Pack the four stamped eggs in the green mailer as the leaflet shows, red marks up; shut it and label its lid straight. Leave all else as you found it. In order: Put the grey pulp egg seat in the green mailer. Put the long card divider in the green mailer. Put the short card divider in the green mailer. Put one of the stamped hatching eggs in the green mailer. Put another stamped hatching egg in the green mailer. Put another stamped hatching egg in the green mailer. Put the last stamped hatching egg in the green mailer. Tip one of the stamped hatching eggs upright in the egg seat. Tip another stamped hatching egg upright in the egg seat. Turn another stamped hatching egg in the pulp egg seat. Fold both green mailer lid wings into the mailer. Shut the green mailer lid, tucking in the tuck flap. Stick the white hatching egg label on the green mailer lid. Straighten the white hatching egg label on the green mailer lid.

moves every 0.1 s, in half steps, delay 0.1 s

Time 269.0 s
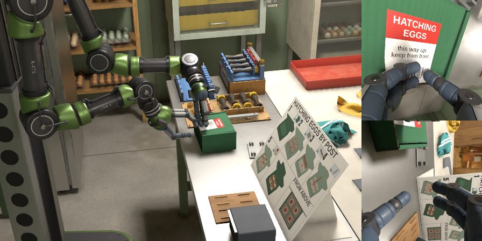C529 R500721641586550515549413509030t500476646i512523646m488523646e385681593 L513735677514591460529458414004t500511646i512489647m488489647e415679709

L524504486
L534504496
L540504504m500497501
L545504509
L544504511
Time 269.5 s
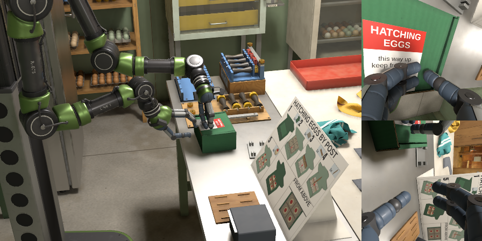C529 R500721641586549515549413509030t500476646i512523646m488523646e385681593 L519735673514591460529458414004t500511646i512490646m488489647e421677709

L540504513
L532504515
L520504521m500496502
L505504531
L497504542i500493503
